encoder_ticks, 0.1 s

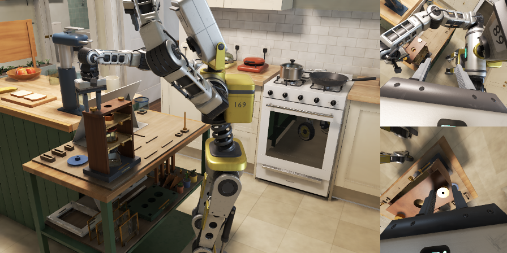R joints 104 -10 -87 42 -85 102 -74, 521 57 330, 3 -5 -100, 80 60 0, 39. L joints 139 39 -74 77 151 -107 -23, 284 120 656, -7 -57 -82, -99 13 0, 60. Torso joints 480. Base. Camera 130 1378 804, 0 -92 -38, -100 0 1
3228,1929,1061,2524,1086,3205,1207,39,3634,2488,1201,2925,3761,826,1788,60,480,0,0,2048

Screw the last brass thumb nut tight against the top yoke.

3221,1944,1077,2541,1089,3197,912,39,3634,2488,1201,2925,3761,826,1788,60,480,0,0,2048
